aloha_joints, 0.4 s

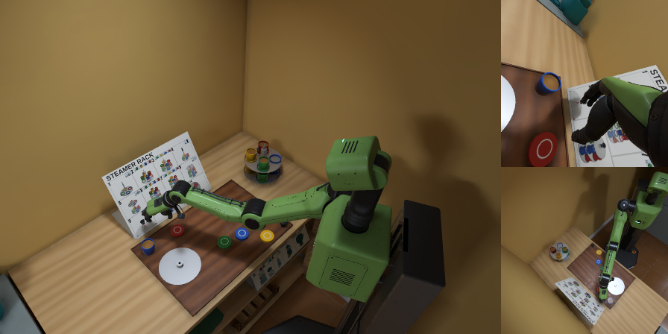R joints 49 -3 50 -59 -29, 742 -140 106, 11 -26 -96, 91 42 -1, 63, tips 15 8 125, 24 86 126, 6 86 126, -10 40 66. Torso joints 719. Base. Camera 151 613 1259, 20 -70 -69, -95 -32 4
[0.859, -0.044, 0.868, -1.033, -0.508, 0.66, 0.015, 0.008, 0.125, 0.024, 0.086, 0.126, 0.006, 0.086, 0.126, -0.010, 0.040, 0.066, 0.719, 0.000, 0.000, 0.000]

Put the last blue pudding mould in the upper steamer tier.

[0.905, -0.167, 0.701, -0.897, -0.699, 0.66, 0.015, 0.008, 0.125, 0.024, 0.087, 0.126, 0.006, 0.085, 0.126, -0.010, 0.040, 0.066, 0.719, 0.000, 0.000, 0.000]
